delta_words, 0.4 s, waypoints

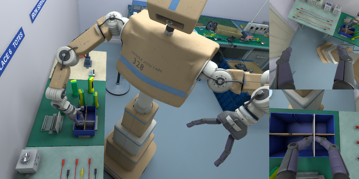R -169 995 554, 49 87 0, 7 -4 -100, 0, tips 0 -8 145, 0 7 145. L 333 510 243, -46 87 -19, -48 -7 87, 126, tips 0 75 146, 0 -74 147. Base. Camera 1076, 13 74 66, 99 -17 0

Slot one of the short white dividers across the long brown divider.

R right 1 down 2 tipaway 0 open 15t500492501i500508500 L right 0 tipaway 0 B500500500
